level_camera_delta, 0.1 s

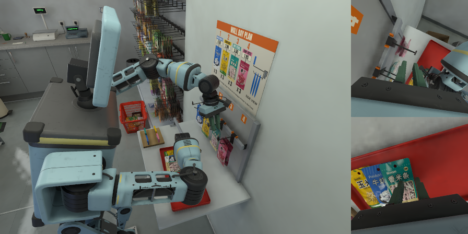R 32 844 671, 0 100 0, 20 1 -98, 30. L 187 560 677, 22 95 -22, -87 8 -49, 17. Base. Camera 1674, 0 59 80, 100 0 0

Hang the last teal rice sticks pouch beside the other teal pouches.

R500508500500500500500 L464488509503509488500 B500500500
